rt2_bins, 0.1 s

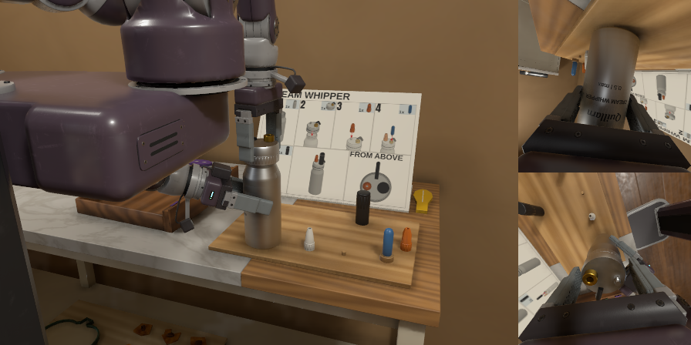R 389 -148 213, 0 0 -100, -97 22 0, 84. L 390 -147 108, 47 -81 -34, 86 50 0, 76. Base. Camera -362 -435 447, 88 34 -33, 35 -94 -2

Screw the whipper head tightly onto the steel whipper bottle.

0 128 128 129 128 127 128 134 128 128 128 128 128 128 77 128 128 128
